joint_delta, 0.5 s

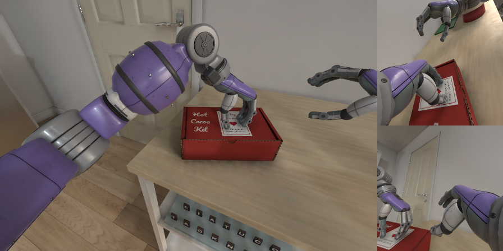R joints 88 81 -50 116 -16 0 128, 598 -225 936, 54 67 -51, 68 1 73, 62, tips 15 8 124, 21 85 125, 4 85 125, -13 86 122. L joints 113 13 -52 79 75 -82 -10, 600 -65 848, -3 -3 -100, -38 92 -2, 31, tips 15 -23 125, 21 -70 125, 4 -70 125, -13 -71 122. Torso joints 210. Base. Camera 230 12 1104, 80 11 -60, 13 -99 0

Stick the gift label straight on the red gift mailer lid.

R532437558247440856442501t500500499i500500500m500500500r500500500 L482512497561494491543501t501501500i500500501m500499501 B500500500
